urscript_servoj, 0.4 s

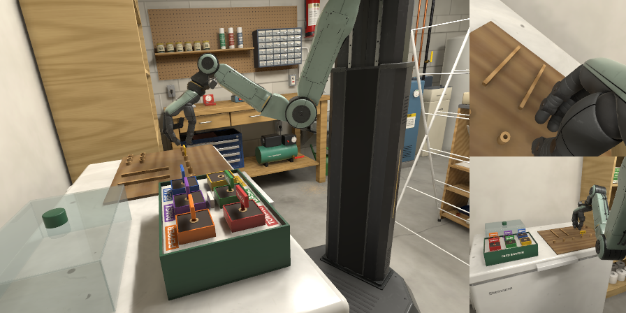R joints 52 13 113 15 -92 -20, 460 -376 97, 0 1 -100, 89 -46 0, 18, tips 19 38 149, 31 75 150, 9 75 150, -14 49 80. Torso joints 678. Base. Camera 915 393 297, -63 -71 -30, -73 68 -8
servoj([0.9143, 0.2335, 1.9729, 0.2667, -1.6128, -0.3423])
rq_move(215)
set_thumb([0.019, 0.038, 0.149])
set_index([0.031, 0.075, 0.150])
set_middle([0.009, 0.075, 0.150])
set_ring([-0.014, 0.049, 0.080])
set_torso([0.678])
set_base([0.000, 0.000, 0.0000])

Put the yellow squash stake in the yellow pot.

servoj([0.9905, 0.2440, 1.9129, 0.3054, -1.5769, -0.4269])
rq_move(216)
set_ring([-0.014, 0.049, 0.079])
set_base([0.000, 0.000, -0.0003])
